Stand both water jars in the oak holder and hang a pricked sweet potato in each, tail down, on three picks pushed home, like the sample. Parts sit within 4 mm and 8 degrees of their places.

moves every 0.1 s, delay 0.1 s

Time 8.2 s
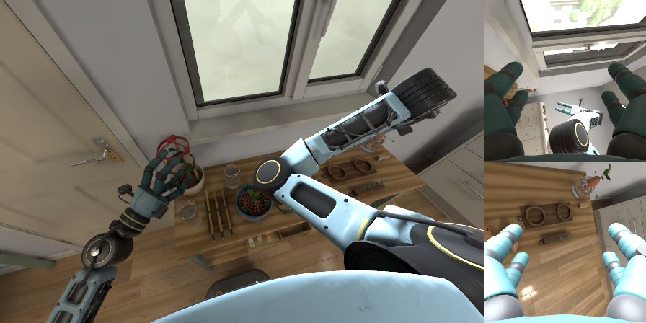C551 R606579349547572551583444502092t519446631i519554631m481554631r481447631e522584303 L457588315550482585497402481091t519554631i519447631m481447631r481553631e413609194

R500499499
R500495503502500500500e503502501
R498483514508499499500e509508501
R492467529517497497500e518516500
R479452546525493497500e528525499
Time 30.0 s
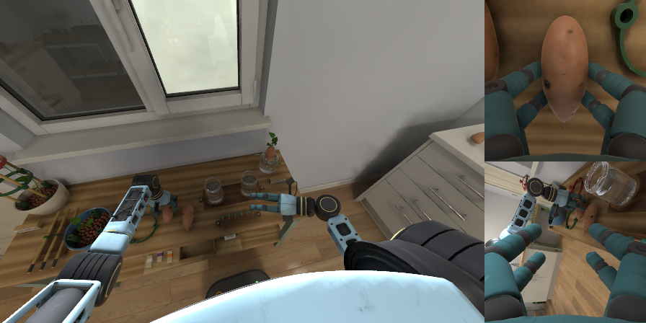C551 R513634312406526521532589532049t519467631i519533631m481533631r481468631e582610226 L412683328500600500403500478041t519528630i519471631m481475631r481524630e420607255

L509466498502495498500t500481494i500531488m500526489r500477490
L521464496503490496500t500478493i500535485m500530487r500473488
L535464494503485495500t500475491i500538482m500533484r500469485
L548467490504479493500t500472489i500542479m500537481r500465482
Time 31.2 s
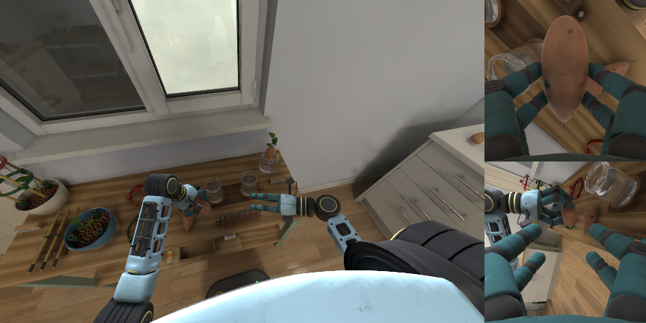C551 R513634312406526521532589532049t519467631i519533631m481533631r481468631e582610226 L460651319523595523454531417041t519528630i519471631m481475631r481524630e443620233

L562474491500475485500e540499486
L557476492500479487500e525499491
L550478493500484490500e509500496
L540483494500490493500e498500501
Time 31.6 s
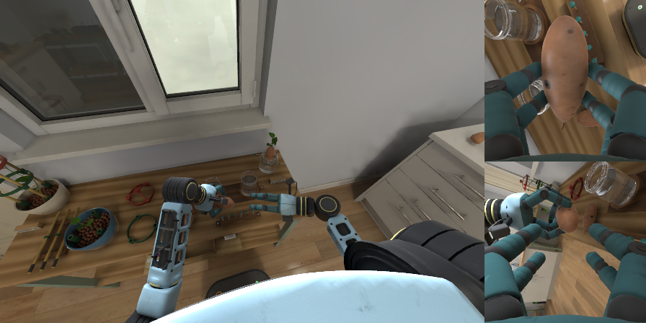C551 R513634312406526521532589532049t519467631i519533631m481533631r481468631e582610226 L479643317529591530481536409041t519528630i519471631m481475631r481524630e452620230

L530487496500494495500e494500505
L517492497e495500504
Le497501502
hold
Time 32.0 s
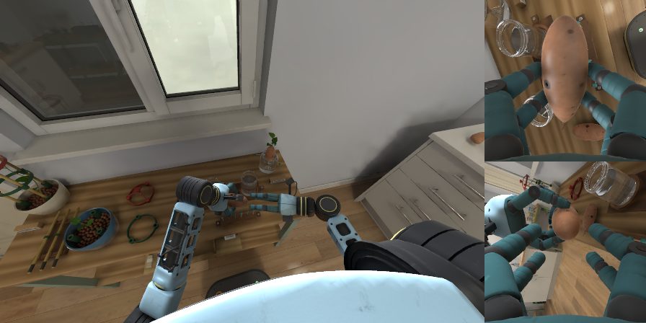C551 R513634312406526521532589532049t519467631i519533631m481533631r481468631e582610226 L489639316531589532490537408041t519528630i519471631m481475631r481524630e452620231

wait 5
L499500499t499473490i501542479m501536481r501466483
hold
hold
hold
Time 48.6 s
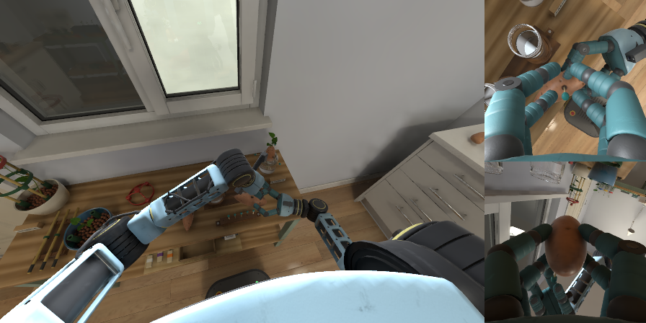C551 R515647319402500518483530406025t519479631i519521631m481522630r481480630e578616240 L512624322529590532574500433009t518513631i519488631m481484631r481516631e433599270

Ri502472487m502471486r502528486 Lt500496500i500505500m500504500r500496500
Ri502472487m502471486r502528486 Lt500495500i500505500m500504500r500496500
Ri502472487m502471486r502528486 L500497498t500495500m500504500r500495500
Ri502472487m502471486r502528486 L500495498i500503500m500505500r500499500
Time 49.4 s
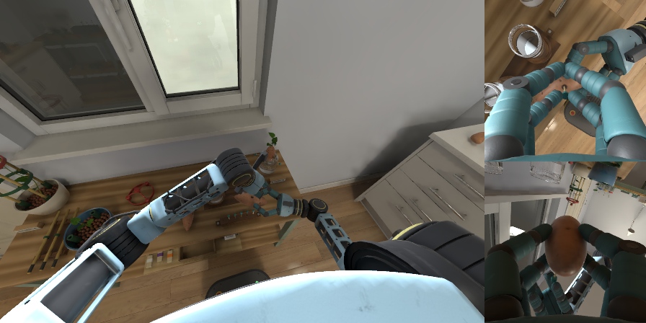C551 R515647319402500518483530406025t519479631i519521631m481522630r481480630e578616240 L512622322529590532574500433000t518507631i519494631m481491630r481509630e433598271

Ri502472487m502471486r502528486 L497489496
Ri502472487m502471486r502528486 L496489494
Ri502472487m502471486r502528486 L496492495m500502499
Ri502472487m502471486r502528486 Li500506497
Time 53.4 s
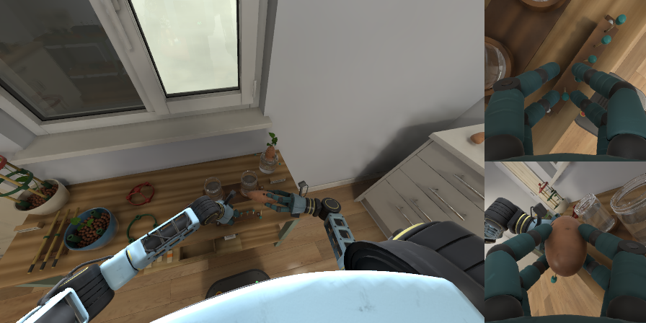C551 R527647322402502522517571569025t519479631i519521631m481522630r481480630e572618239 L488671317529590532574500433009t518513631i519488631m481487631r481513631e417610248

Ri503472487m503471486r503528486 Lt500496500i500505500m500505500r500495500
Ri503472487m503471486r503528486 Lt500496500i500505500m500499500r500501500
Ri503472487m503471486r503528486 Lt500496500i500505500r500500499
Ri503472487m503471486r503528486 L499498499t500496500i500504500
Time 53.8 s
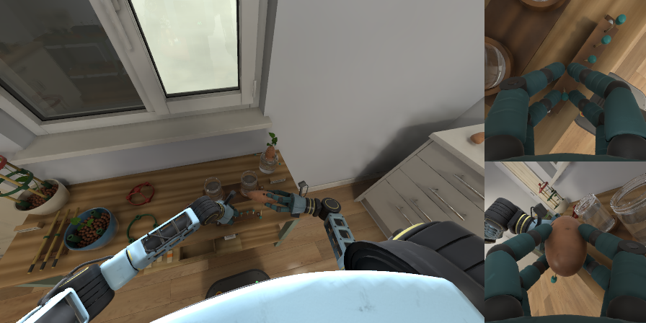C551 R527647322402502522517571569025t519479631i519521631m481522630r481480630e572618239 L488671317529590532574500433000t518509631i519492631m481487632r481512632e417610248

Ri503472487m503471486r503528486 L499490499i500501500m500502499r500498499
Ri503472487m503471486r503528486 L500480499t500498499i500505498m500507498r500493498
Ri503472487m503471486r503528486 L500470498i500505497r500494498e492494505
Ri503472487m503471486r503528486 L500463498t500498498i500506497m500507498r500493498e491492507
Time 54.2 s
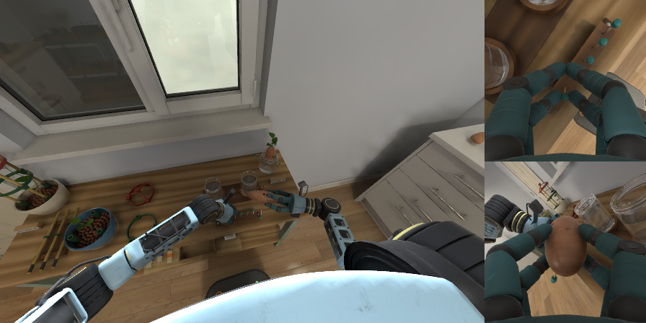C551 R527647322402502522517571569025t519479631i519521631m481522630r481480630e572618239 L488667317529590532574500433000t518507631i519494631m481488631r481511631e416610248

Ri503472487m503471486r503528486 L501453498t500497499r500494498e492491510
R499499499i503472487m503471486r503528486 L504443498e495490513
R493499497i503472487m503471486r503528486 L508434499499500500500e500489519
R486499496i503472487m503471486r503528486 L513428500e507487526
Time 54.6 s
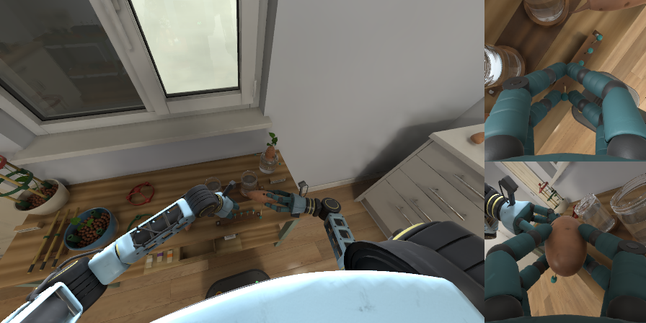C551 R526647322402502522517571569025t519479631i519521631m481522630r481480630e572618239 L489647316529590532574500433000t518507631i519495631m481488631r481511631e413606252

R478499494i503472487m503471486r503528486 L518426501498500500500e515486532
R474499493i503472487m503471486r503528486 L523428503e523484537
R476499493500500501500i503472487m503471486r503528486 L532436507e534482540
R481499494i503472487m503471486r503528486 L540447511499500500500
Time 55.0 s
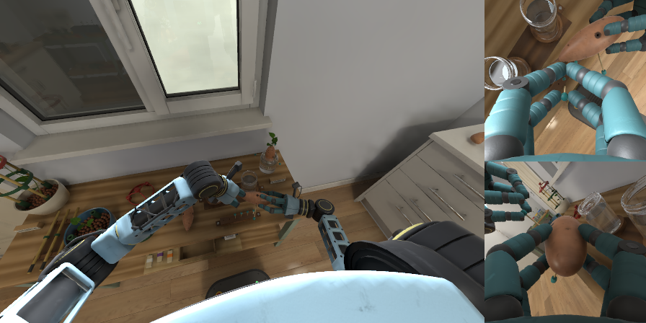C551 R519647320402502522517571569025t519479631i519521631m481522630r481480630e570618237 L495626317529591531574499433000t518507631i519495631m481488631r481511631e417602260

R488499496i503472487m503471486r503528486 L543466511t500498499i500504498
Ri503472487m503471486r503528486 L540484510
R498499498i503472487m503471486r503528486 L527501506500500500500
Ri503472487m503471486r503528486 L514510503
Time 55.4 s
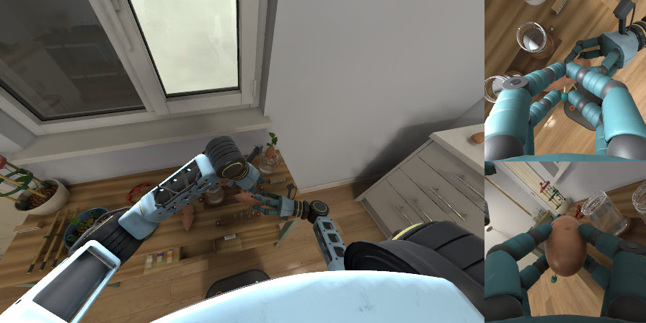C551 R515647319402501522516571569025t519479631i519521631m481522630r481480630e567618236 L510615322529591529574498433000t518507631i519494631m481488631r481511631e433596272

Ri503472487m503471486r503528486 L504510500
Ri503472487m503471486r503528486 L500506499
Ri503472487m503471486r503528486
Ri503472487m503471486r503528486
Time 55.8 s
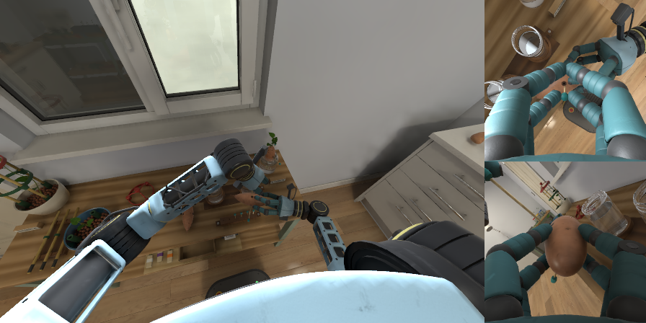C551 R515647319402501522516571569025t519479631i519521631m481522630r481480630e567618236 L512618322529591530574498433000t518507631i519494631m481488631r481511631e434597272

Ri503472487m503471486r503528486
Ri503472487m503471486r503528486 Li500504498
Ri503472487m503471486r503528486 Lt500499499
Ri503472487m503471486r503528486
Ri503472487m503471486r503528486 L500501500
Ri503472487m503471486r503528486 L500502500t500498499
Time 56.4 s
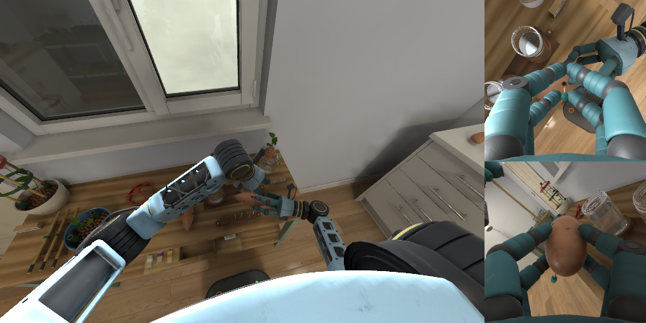C551 R515647319402501522516571569025t519479631i519521631m481522630r481480630e567618236 L512618322529591530574498433000t518508631i519495630m481488631r481511631e434597272

Ri503472487m503471486r503528486 L500503501501500501500
Ri503472487m503471486r503528486 L500504500
Ri503472487m503471486r503528486 L500505500
Ri503472487m503471486r503528486 L500505499
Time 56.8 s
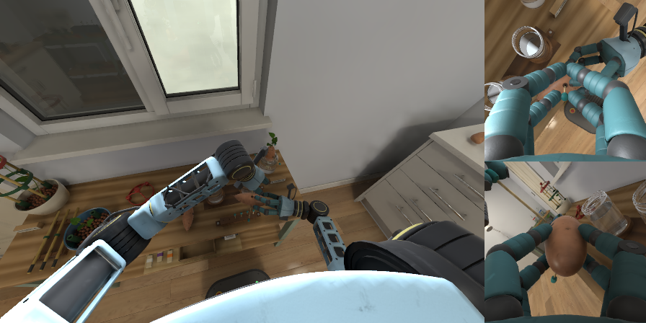C551 R515647319402501522516571569025t519479631i519521631m481522630r481480630e567618236 L512619323528591530574500433000t518508630i519495630m481488631r481511631e434597272

Ri503472487m503471486r503528486 L499506499
Ri503472487m503471486r503528486 L499507498
Ri503472487m503471486r503528486 L499508498
Ri503472487m503471487r503528486 L500507498
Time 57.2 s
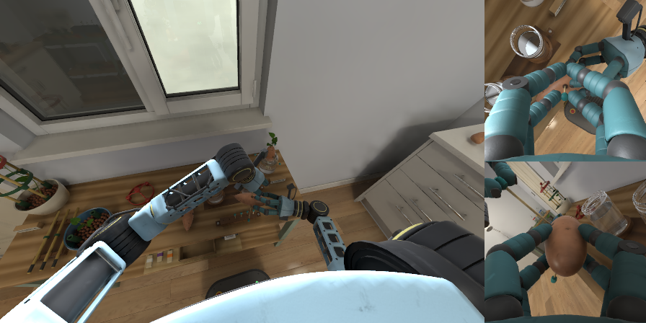C551 R515647319402501522516571569025t519479631i519521631m481522630r481480630e567618236 L512622323528591530574499433000t518508630i519495630m481488631r481511631e434598271

Ri503472487m503471487r503528486 L500505499t500501500i500500499m500504499r500497499
Ri503472487m503471487r503528486 Lt500506500i500493500m500500499r500501499
Ri503472487m503471486r503528486 L499501499t500508501i500489501m500497500r500504500
Ri503472487m503471486r503528486 Lt500507501m500496500r500504500
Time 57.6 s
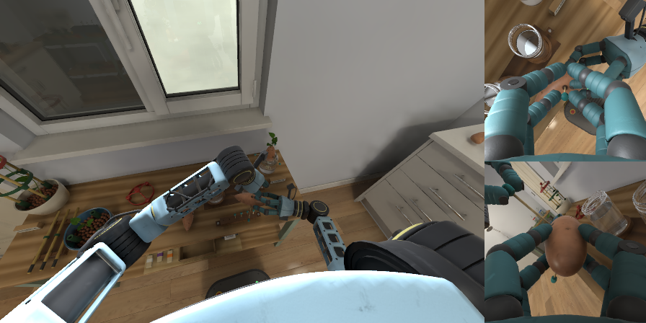C551 R515647319402501522516571569025t519479631i519521631m481522630r481480630e567618236 L512623323528591530574500433003t518511630i519492630m481488631r481512631e434598271

Ri503472487m503471487r503528486 Lr500504501
Ri503472487m503471487r503528486 Lr500502500
Ri503472487m503471487r503528486 L499498498
Ri503472487m503471487r503528486 L499496498t500499500i500501500
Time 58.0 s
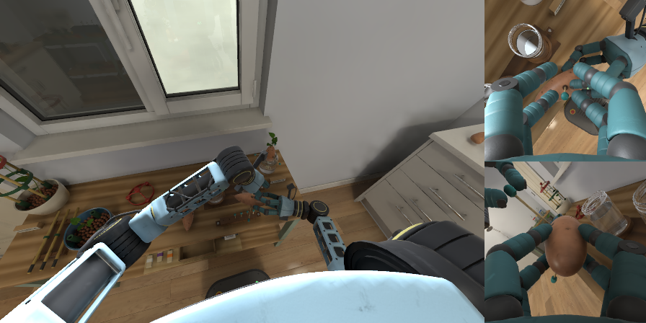C551 R515647319402501522516571569025t519479631i519521631m481522630r481480630e567618236 L512624323528591530574500433016t518516631i519484631m481484631r481516631e434599270

Ri503472487m503471487r503528486 L499493499i500501500
Ri503472487m503471487r503528486 L500491499
Ri503472487m503471487r503529486 L499491499
Ri503472487m503471487r503529486 L499492499
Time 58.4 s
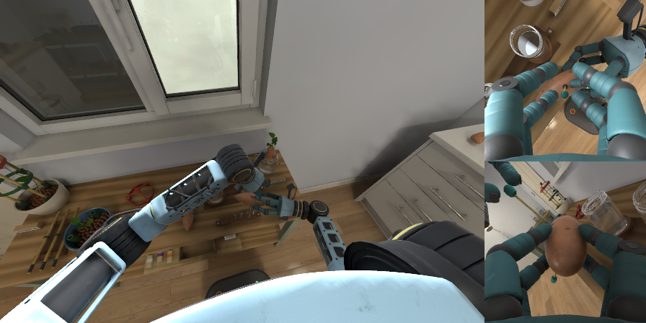C551 R515647319402501522516571569025t519480631i519521631m481522630r481480630e567618236 L512621323528591530574500433014t518515631i519485631m481484631r481516631e434598271

Ri503472487m503471487r503528486 L499494499499500499500
Ri503472487m503471487r503528486
Ri503472487m503471487r503528486
Ri503472487m503471487r503529486
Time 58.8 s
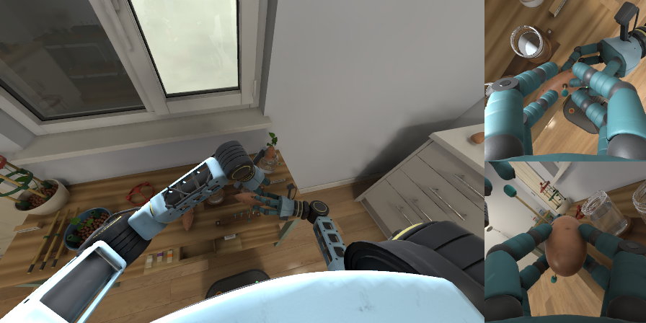C551 R515647319402501522516571569025t519480631i519521631m481522630r481480630e567618236 L512620323529591530574498433014t518515631i519485631m481484631r481516631e434597271

Ri503472487m503471487r503529486
Ri503472487m503471487r503529486 Lt500494500i500506500m500506500r500495500
Ri503472487m503471487r503528486
Ri503472487m503471487r503528486 L499500499t500494500i500506500m500506500r500495500
Ri503472487m503471487r503529486 Lt500494500i500506500m500506500r500495500
Ri503472487m503471487r503529486 Lt500494500i500506500m500506500r500495500
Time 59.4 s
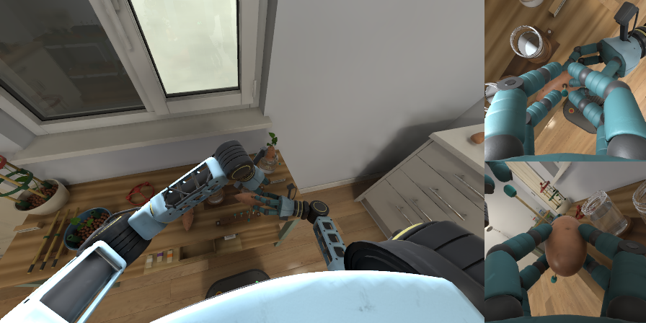C551 R515647319402501522516571569025t519480631i519521631m481522630r481480630e567618236 L512620323529591529574498433002t518509631i519490631m481490631r481511631e434598271

Ri503472487m503471487r503529486 Lm500506500r500495500
Ri503472487m503471487r503529486 Lr500495500
Ri503472487m503471487r503529486 Lt500495498i500507497m500506498r500495498
Ri503472487m503471487r503529486 Lt500496498i500506497m500505497r500496498
Ri503472487m503471487r503529486 L499500499i500506498m500504498
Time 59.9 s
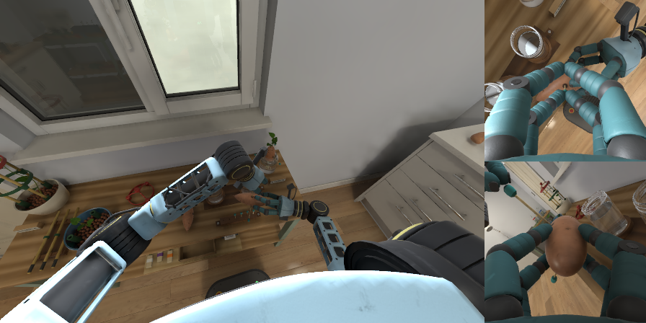C551 R515647319402501522516571569025t519480631i519521631m481522630r481480630e567618236 L512620323529591529574498433000t518505632i519493632m481494632r481507631e434598271

Ri503472486m503471486r503529485 L499501499i500506498m500504498
Ri503472486m503471486r503529485 L499504498t500496498i500507497m500505498r500495498
Ri503472487m503471487r503529486 L500506498
Ri503472487m503471487r503529486 L500507498
Ri503472487m503471487r503528486 L500508499t500495498i500507497m500505498
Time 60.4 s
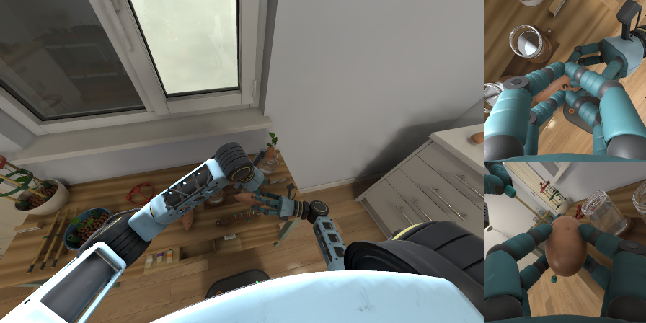C551 R515647319402501522516571569025t519480631i519521631m481522630r481480630e567618236 L512622323529591530574498433000t518505632i519493632m481496631r481506631e434598271

Ri503472486m503471486r503528485 L499509499m500504498r500497498
Ri503472486m503471486r503528485 L499509499m500503498r500498498e497500499
Rt498519493i503468483m503467483r503531483 L499508499m500502498
Rt499521492i503464480m503462480r503534481 L499507499t500496498r500499499
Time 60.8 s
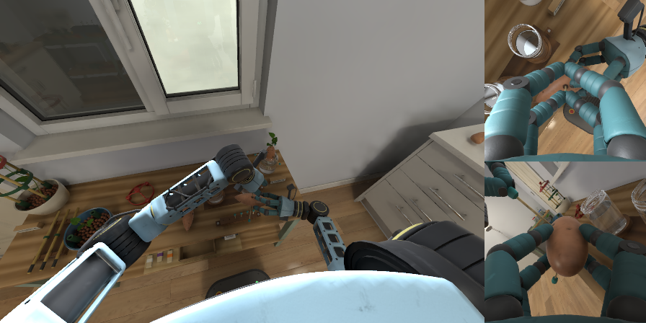C551 R515648319402502522517571569025t519481630i519522631m481523630r481481629e567618236 L512623323529591530574498433000t518505632i519493632m481496630r481506629e433598271

Rt499523490i503460476m503459477r503536478 Li500506497m500501499
Ri503460476m503459477r503536478 Lr500500499
Ri503460476m503460476r503536478 L500503498m500501500r500501500
Ri503460476m503460476r503536478 L500500498t500497498i500505497m500499500
Ri503460476m503460476r503536478 L499497498t500501499i500501498m500495501r500504501
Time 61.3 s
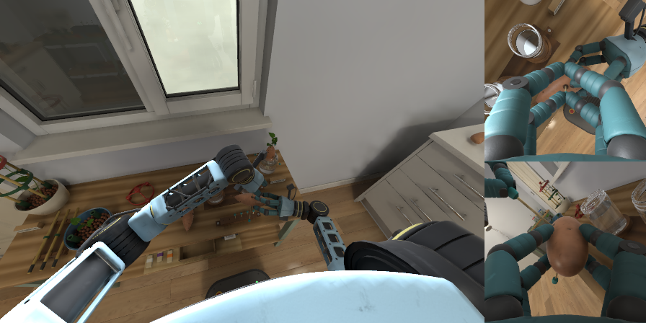C551 R515647319402502522516571569024t519481630i519521631m481523630r481481629e567618236 L512623323529591529574498433000t518505631i519493632m481495629r481507628e433598271

Ri503460476m503460477r503536478 L499496498t500508500i500494499m500488502r500510502
Ri503460476m503460477r503536478 Lt500512500i500489500m500484502r500514502
Rt499517494i503467483m503466484r503530485 Lr500511502
Rt499515495i503470486m503470486r503526487 L500501499t500505500i500494500m500494501r500505501
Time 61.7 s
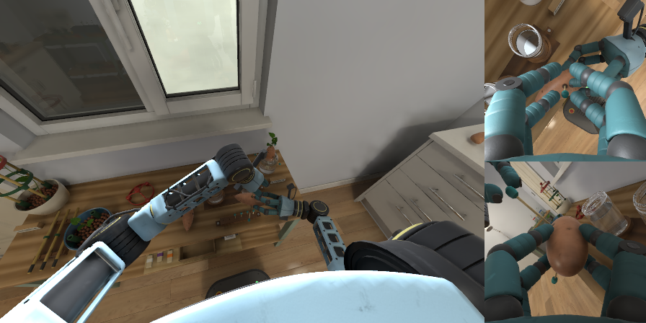C551 R515647319402501522516571569024t519481630i519521631m481523630r481481630e567618236 L512622323529591529574498433015t518516631i519485631m481482631r481518630e433598271

Ri503470486m503469486r503526488 L500504499t500497500i500503500m500501500r500500501
Ri503470486m503469486r503527487 L500505499t500496500i500504500m500502500
Ri503471486m503469486r503527487 L499505499t500496500m500503500r500498500
Ri503471486m503470486r503527487 Lt500496500i500504500m500503500r500496500
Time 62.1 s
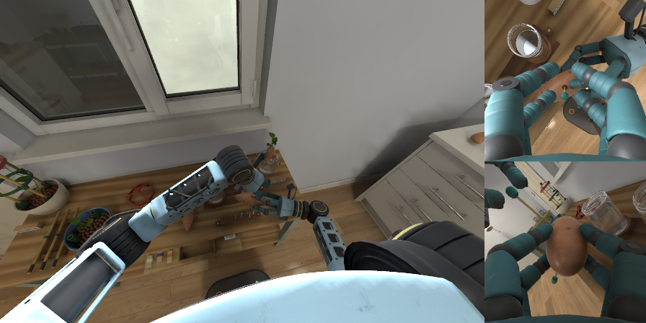C551 R515647319402501522516571569025t519480631i519521631m481523630r481480630e567618236 L512624323529591529574498433010t518513631i519487631m481482631r481518631e433598271

Ri503471486m503470486r503527487 Lt500496500i500504500m500504500r500496500
Ri503471486m503470486r503527487 L499500498t500496500i500504500m500504500r500496500
Ri503471486m503470486r503527487 Lt500496500i500505500m500499500r500496500
Ri503471486m503470486r503527487 L499498498t500495500i500505500r500496500
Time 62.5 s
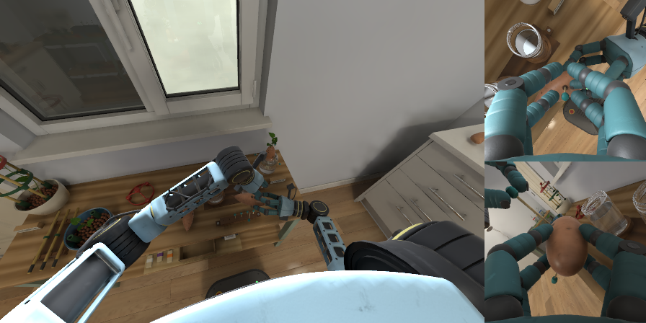C551 R515647319402501522516571569025t519480631i519521631m481523630r481480630e567618236 L512624323529591529574498433001t518509631i519491631m481485631r481514631e433599270

Ri503471486m503470486r503527487 L499495499i500505500r500495500
Ri503471486m503470486r503527487 L499493499t500497500m500499500r500495500
Ri503471486m503470486r503527487 L500492499t500499499i500502499m500501499r500499499
Ri503471486m503470486r503527487 L500491499t500496498i500506497m500506498r500495497
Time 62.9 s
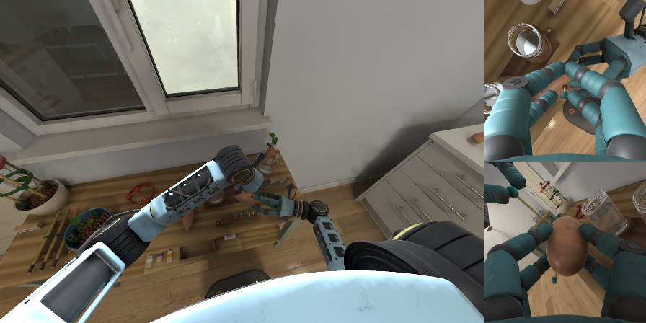C551 R515647319402501522516571569025t519480631i519521631m481522630r481480630e567618236 L512623323529591529574498433000t518506632i519493632m481483631r481510631e433598271

Ri503471486m503470486r503527487 L499490498r500496498
Ri503471486m503470486r503527487 L497488496i500506497m500505499r500496498
Ri503471486m503470486r503527487 L495488495r500498500
Ri503471486m503470486r503527487 L496491495
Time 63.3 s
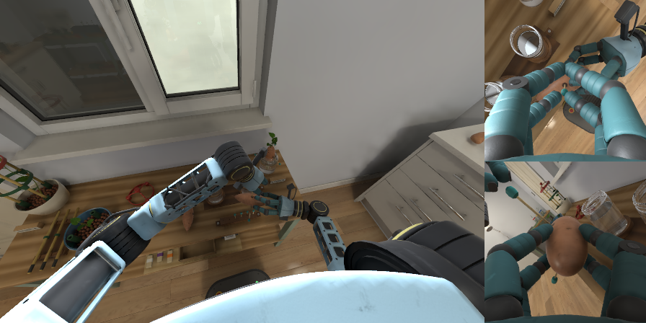C551 R515647319402501522516571569025t519480631i519521631m481522630r481480630e567618236 L511619323529591530574498433000t518506631i519494631m481489629r481506629e433597271

Ri503471486m503470486r503527487 L497496497
Ri503471486m503470486r503527487 Li500506498
Ri503471486m503470486r503527487 Li500505498
Ri503471486m503470486r503527487
Ri503471486m503470486r503527487 L499498498
Ri503470486m503470486r503527487 L498492498t500501499i500501498m500498500r500503500
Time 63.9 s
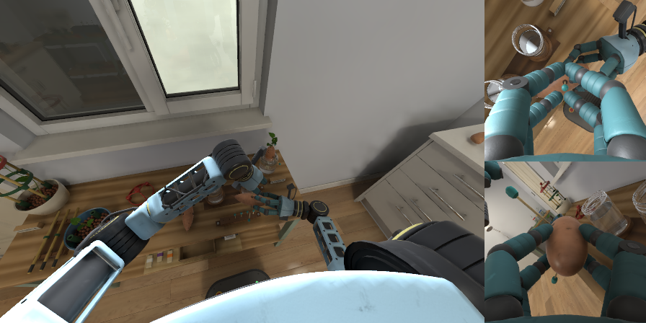C551 R515647319402501522516571569025t519480631i519521631m481522630r481480630e567618236 L511618322529591529574498433000t518506631i519494631m481490629r481506630e433597272

R500499499502500500500i503470486m503470486r503527487 L495487497t500508500i500493499m500495501r500508501
R504499500509500498500i503470485m503470486r503527487 L486490494501500500500t500512500i500488500m500493502r500511502
R509499501519500496500i503471485m503470486r503527487 L476499490t500511500r500510501
R513500502533499492500i503471485m503470486r503527487 L466514486t500506500m500496501
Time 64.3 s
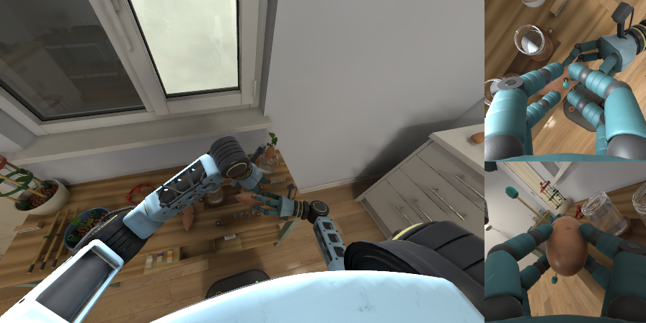C551 R515647319402501522516569571025t519480631i519521631m481522630r481480630e567618236 L509615322529591530574499433008t518513631i519489630m481486630r481512630e432597272

R516500502545499490500t499517494i503469485m503468485r503529486 L460529484r500503500e461513473
R517500503554498488500t499520492i503465482m503464482r503532483 L460545485501500500500i500499500e459515466
R518499503558498488500t499523490i503462478m503461478r503535480 L465555487e464514463
R517499503560498488500t499524489i503461476m503460476r503537478 L475563491501500500500e475514465
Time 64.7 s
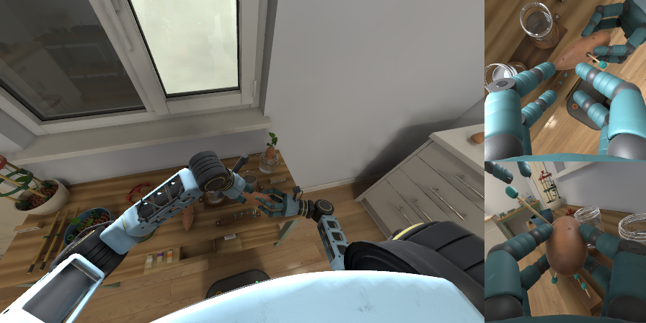C551 R521647320402501521521527594025t519480631i519521630m481522630r481480630e568618238 L497623317529591531574499433021t518518631i519482631m481482631r481518631e420601263

R517500503560499488500i503461476m503460477r503537478 L486567496501500500500e488513471
R517500503561499488500i503461476m503461477r503537478 L498567502e501513481
R518500504560499488500i503461476m503461477r503537478 L508563506501500500500e512512490
R518500504558498489500i503461476m503461477r503537478 L512554508
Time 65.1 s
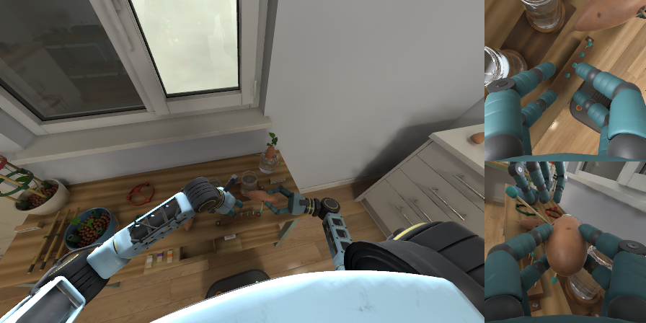C551 R528647322402501520517447583024t519480631i519521630m481522630r481480630e569619241 L491649316529590532574500433020t518518631i519482631m481482631r481518631e415607252

R518500504554499489500i503461476m503461477r503537478 L512544506
R516499503545499491500i503461476m503461477r503537478 L508531504502500500500
R513499502533499494500i503461476m503461477r503537478 L504521501
R508499500519499496500i503461476m503461477r503537478 L501511499
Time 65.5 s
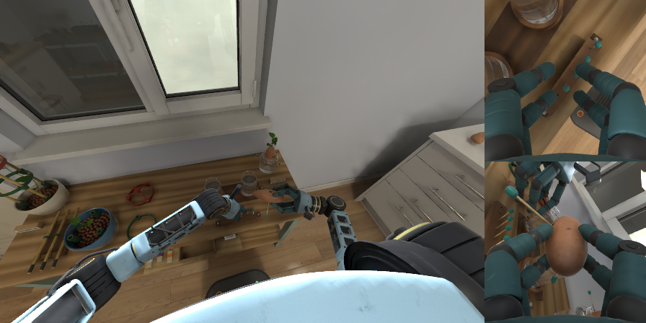C551 R534648323402500519507407537024t519480631i519521630m481522630r481480630e570619244 L494664318529590532574500433020t518518631i519482631m481482631r481518631e420610251

Ri503461476m503461477r503537478 L500504499
Rt499522491i503464479m503463480r503534481
Rt498516494i503471486m503471486r503527487
Ri503471486m503471486r503527487
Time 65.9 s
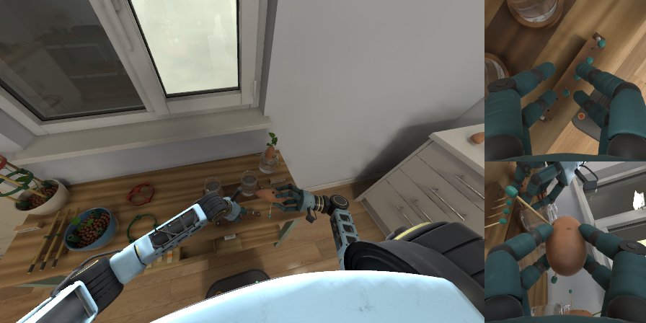C551 R536648324402501518504404526024t519480631i519521630m481522630r481480630e571619245 L495666318529590533574501433020t518518631i519482631m481482631r481518631e420610251

Ri503471486m503470486r503527487
Ri503471486m503470486r503527487
Rt499517494i503471486m503470486r503527487 L500500499
Ri503471486m503470486r503527487 L500505499
Ri503471486m503470486r503527487 L500510499
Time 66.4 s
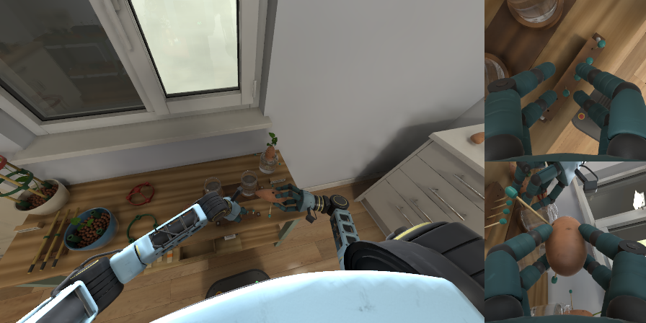C551 R536648324402501518504404526025t519480631i519521630m481522630r481480630e571619245 L495666319529590533574501433020t518518631i519482631m481482631r481518631e420610251

Ri503471486m503470486r503527487 L500512498
Ri503471486m503470486r503527487 L500511498t500496500i500505500m500505500r500495500
Ri503471486m503470486r503527487 L500508498
Ri503471486m503470486r503527487 L500505499t500495500i500505500m500505500
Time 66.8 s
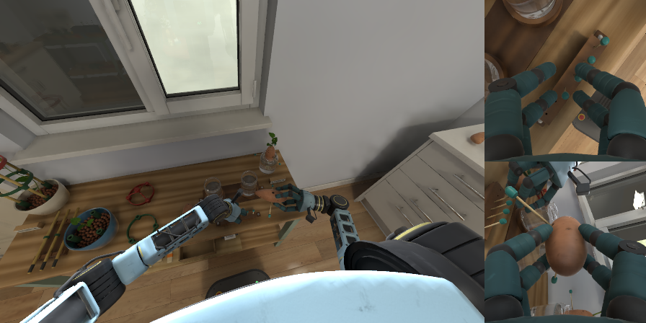C551 R535648324402501518504404527025t519480631i519521630m481522630r481480630e571619245 L495671318529590533574501433015t518516631i519485631m481485631r481515631e422611250

Ri503471486m503470486r503527487 Lt500495500i500505500m500505500r500495500
Ri503471486m503470486r503527487 Lt500496500i500505500m500505500r500495500
Ri503471486m503470486r503527487 Lt500495500i500505500m500505500r500495500
Ri503471486m503470486r503527487 Lt500495500i500505500m500500499r500501500
